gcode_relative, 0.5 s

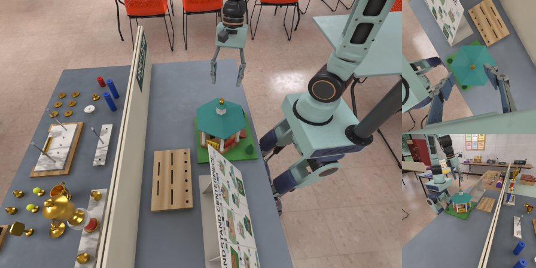R 361 -104 1133, 9 25 -96, 95 -31 1, 78. Base. Camera 522 497 1659, -6 -57 -82, -99 13 -2

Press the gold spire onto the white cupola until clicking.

G91 G1 X-3.9 Y0.8 Z9.6 A0.0 B0.0 C0.0 S80.4
